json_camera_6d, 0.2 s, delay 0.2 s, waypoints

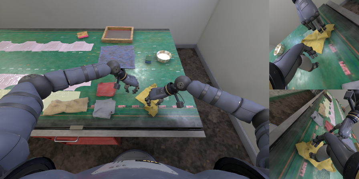R 115 87 666, -2 57 82, -100 -7 3, 27, tips 15 27 124, 24 70 125, 6 69 125, -10 40 66, -21 39 59. L -25 12 717, -11 57 81, -99 1 -14, 19, tips 15 -30 125, 24 -64 125, 6 -64 125, -10 -40 66, -22 -39 60. Base. Head 0 55. Camera 1500, 0 -57 -82
{"right": {"position": [0.115, 0.087, 0.666], "rotation": [-0.072, 0.817, -0.572, -0.997, -0.071, 0.025], "gripper": 0.027, "thumb": [0.015, 0.027, 0.124], "index": [0.024, 0.070, 0.125], "middle": [0.006, 0.069, 0.125], "ring": [-0.010, 0.040, 0.066], "little": [-0.021, 0.039, 0.059]}, "left": {"position": [-0.025, 0.012, 0.717], "rotation": [0.087, 0.818, -0.568, -0.990, 0.008, -0.141], "gripper": 0.019, "thumb": [0.015, -0.030, 0.125], "index": [0.024, -0.064, 0.125], "middle": [0.006, -0.064, 0.125], "ring": [-0.010, -0.040, 0.066], "little": [-0.022, -0.039, 0.060]}, "base": [0.000, 0.000, 0.000], "head": [0.001, 0.960]}

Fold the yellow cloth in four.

{"right": {"position": [0.110, 0.096, 0.679], "rotation": [-0.065, 0.818, -0.572, -0.998, -0.064, 0.021], "gripper": 0.028, "thumb": [0.015, 0.025, 0.124], "index": [0.024, 0.068, 0.125], "middle": [0.006, 0.068, 0.126], "ring": [-0.010, 0.040, 0.067], "little": [-0.020, 0.039, 0.060]}, "left": {"position": [-0.024, 0.011, 0.716], "rotation": [0.087, 0.818, -0.568, -0.990, 0.007, -0.141], "gripper": 0.018, "thumb": [0.015, -0.030, 0.124], "index": [0.023, -0.064, 0.125], "middle": [0.006, -0.064, 0.125], "ring": [-0.011, -0.040, 0.066], "little": [-0.021, -0.039, 0.059]}, "base": [0.000, 0.000, 0.000], "head": [-0.004, 0.959]}
